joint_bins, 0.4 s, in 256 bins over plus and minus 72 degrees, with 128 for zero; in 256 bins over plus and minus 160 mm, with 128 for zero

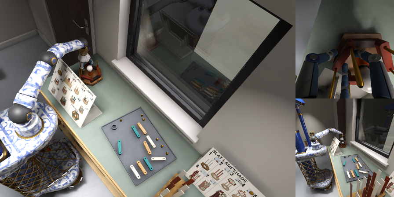R joints -32 67 -17 50 18 65 105, 632 263 69, 0 1 -100, 3 -100 -1, 41, tips 0 -30 147, 24 15 146, -24 15 146. Torso joints 586. Base. Camera 57 -762 1423, 47 30 -83, 71 -69 15

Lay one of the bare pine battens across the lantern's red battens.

128 121 127 127 127 136 128 78 128 128 128 129 128 129 128 128 128 128 128 128 128
